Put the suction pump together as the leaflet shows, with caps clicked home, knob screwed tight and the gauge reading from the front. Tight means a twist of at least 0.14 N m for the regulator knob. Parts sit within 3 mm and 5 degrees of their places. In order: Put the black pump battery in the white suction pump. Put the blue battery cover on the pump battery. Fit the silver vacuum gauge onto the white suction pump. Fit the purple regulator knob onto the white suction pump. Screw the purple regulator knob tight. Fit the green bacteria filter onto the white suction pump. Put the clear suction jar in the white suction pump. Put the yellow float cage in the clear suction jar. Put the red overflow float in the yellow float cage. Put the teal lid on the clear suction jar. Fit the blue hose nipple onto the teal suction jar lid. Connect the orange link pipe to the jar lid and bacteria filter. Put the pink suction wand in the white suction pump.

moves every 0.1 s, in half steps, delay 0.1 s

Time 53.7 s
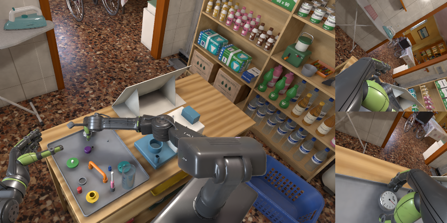C545 R438757451486599498471498596055t515512624i524583626m506582625r490541566l479539559e528692415 L437657363561500579577475441096t515512623i521394624m504394625r487393622l472396602e441699251

Rt500504500m500495500
Rt500504500i500495500m500495500
Rt500504500i500495500m500495500
Rt500504500i500495500m500495500
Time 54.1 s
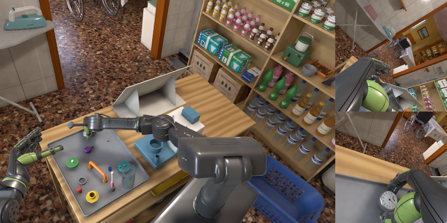C545 R438757451486599498471498596046t515516624i524578626m506576626r490541566l479539559e528692415 L437657363561500579577475441096t515512623i521394624m504394625r487393622l472396602e441699251

Rt500504500i500494500m500495500
Rt500504500i500494500m500494500
Rt500499500i500494500m500499500
Rt500504499i500498499m500498499
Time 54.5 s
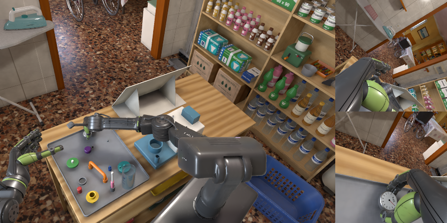C545 R438757451486599498471498596037t515519625i524571626m506571626r490541566l479539559e528692415 L437657363561500579577475441096t515512623i521394624m504394625r487393622l472396602e441699251

Rt501514498i499495499m500495498r500500498l500501498
Rt502523495i499492498m500491497r500500497l501500497
Rt502522495i499490498m500490497
R504494499t501522494i499488497m499488496r500500497l501501497
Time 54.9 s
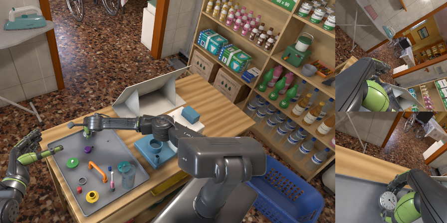C545 R438757451486599498471498596034t516521624i524571626m506570625r490541563l479539557e528692415 L436657363561500579577475441096t515512623i521394624m504394625r487393622l472396602e441699251

R504486499r500500497l501500498
R504474501t501521495l500500498
R504460501m500488496r500500497l500500498
R502454498
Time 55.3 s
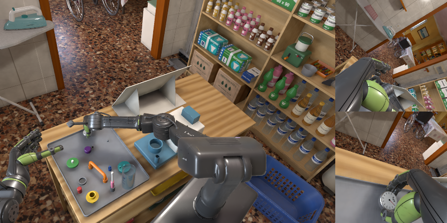C545 R439754451486599498471498596034t515521624i524570625m506570625r490540560l479539555e528691416 L436657363561500579577475441096t515512623i521394624m504394625r487393622l472396602e441699251

R502454500r500501497l500501498
R504464501
hold
R504494499r500501498l500501499
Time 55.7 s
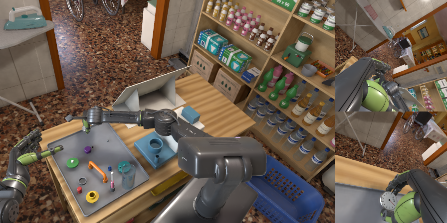C545 R438746451486599498471498596034t515521624i524570625m506570625r490541557l479540552e529687419 L437657363561500579577475441096t515512623i521394624m504394625r487393622l472396602e441699251

hold
hold
R514480500502494502500
R528464500506488503500
R546454502513484508500e567480555
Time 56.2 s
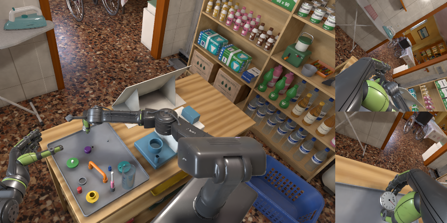C545 R439744450486599498470498595034t515521624i524570625m506570625r490542556l478541551e531687420 L436657363561499579577475441096t515512623i521394624m504394625r487393622l472396602e441699251

R559452498520482515500e585476562
R569452497526480516500e593482557
R573456496528480514500e595486547
R581454497527478510500
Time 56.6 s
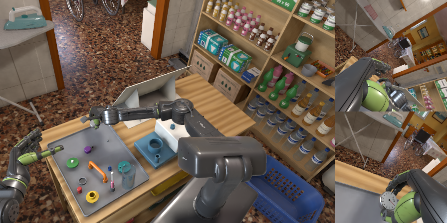C545 R450735451477597510459481589034t515521624i524570625m506570625r490542556l478541551e549682433 L437657363561500579577475441096t515512623i521394624m504394625r487393622l472396602e441699251

R589452498524476503500
R597452499519474496500
R601452501513472490500
R603456502510472487500
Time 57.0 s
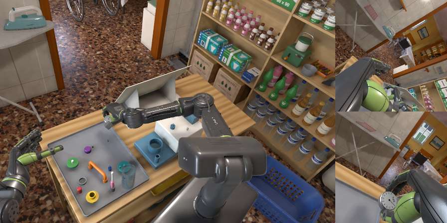C545 R468725451471593523445464576034t515521624i524570625m506570625r490542556l478541551e571678440 L437657363561500579577475441096t515512623i521394624m504394625r487393622l472396602e441699251

R603458502508472487500e615462501
R605464502508472487500
R607468502510470485500
R609472500510470485500
